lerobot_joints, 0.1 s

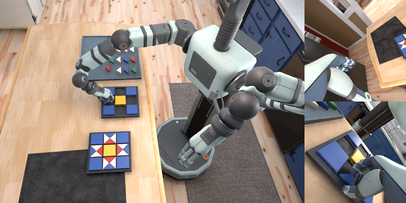R joints 98 18 0 47 -63 -82 -107, 516 -260 32, 0 2 -100, -86 50 1, 29, tips 13 18 104, 20 60 106, 6 60 106, -8 35 49. L joints 172 45 46 104 73 -26 -39, 475 282 411, -1 1 -100, -100 0 1, 81, tips 13 10 103, 18 -89 104, 3 -89 105, -11 -90 102. Torso joints 827. Base. Camera 760 390 1021, -38 -42 -82, -82 57 8
{"right_j1.pos": 98.5, "right_j2.pos": 17.9, "right_j3.pos": 0.2, "right_j4.pos": 46.8, "right_j5.pos": -62.5, "right_j6.pos": -82.5, "right_j7.pos": -107.1, "right_grip.pos": 36, "right_thumb_x.pos": 12.6, "right_thumb_y.pos": 18.1, "right_thumb_z.pos": 104.5, "right_index_x.pos": 20.4, "right_index_y.pos": 60.2, "right_index_z.pos": 105.7, "right_middle_x.pos": 5.5, "right_middle_y.pos": 59.9, "right_middle_z.pos": 105.7, "right_ring_x.pos": -8.2, "right_ring_y.pos": 34.9, "right_ring_z.pos": 48.8, "left_j1.pos": 172.0, "left_j2.pos": 44.8, "left_j3.pos": 46.1, "left_j4.pos": 104.4, "left_j5.pos": 73.2, "left_j6.pos": -26.2, "left_j7.pos": -38.6, "left_grip.pos": 100, "left_thumb_x.pos": 12.6, "left_thumb_y.pos": 10.3, "left_thumb_z.pos": 103.3, "left_index_x.pos": 17.8, "left_index_y.pos": -89.0, "left_index_z.pos": 104.3, "left_middle_x.pos": 3.4, "left_middle_y.pos": -89.5, "left_middle_z.pos": 105.3, "left_ring_x.pos": -10.6, "left_ring_y.pos": -90.1, "left_ring_z.pos": 102.1, "t1.pos": 826.7, "forward.pos": 0.0, "left.pos": 0.0, "turn_left.pos": 0.0}

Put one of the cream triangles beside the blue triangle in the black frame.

{"right_j1.pos": 100.3, "right_j2.pos": 18.0, "right_j3.pos": -0.4, "right_j4.pos": 48.2, "right_j5.pos": -63.3, "right_j6.pos": -82.7, "right_j7.pos": -106.5, "right_grip.pos": 35, "right_thumb_x.pos": 12.6, "right_thumb_y.pos": 19.1, "right_thumb_z.pos": 104.5, "right_index_x.pos": 19.6, "right_index_y.pos": 59.5, "right_index_z.pos": 105.7, "right_middle_x.pos": 5.5, "right_middle_y.pos": 60.4, "right_middle_z.pos": 105.7, "right_ring_x.pos": -8.2, "right_ring_y.pos": 33.9, "right_ring_z.pos": 53.8, "left_j1.pos": 173.0, "left_j2.pos": 44.8, "left_j3.pos": 46.1, "left_j4.pos": 104.4, "left_j5.pos": 73.2, "left_j6.pos": -26.2, "left_j7.pos": -38.6, "left_grip.pos": 100, "left_thumb_x.pos": 12.6, "left_thumb_y.pos": 10.3, "left_thumb_z.pos": 103.3, "left_index_x.pos": 17.8, "left_index_y.pos": -89.0, "left_index_z.pos": 104.3, "left_middle_x.pos": 3.4, "left_middle_y.pos": -89.5, "left_middle_z.pos": 105.3, "left_ring_x.pos": -10.6, "left_ring_y.pos": -90.1, "left_ring_z.pos": 102.1, "t1.pos": 826.8, "forward.pos": 0.0, "left.pos": 0.0, "turn_left.pos": 0.0}
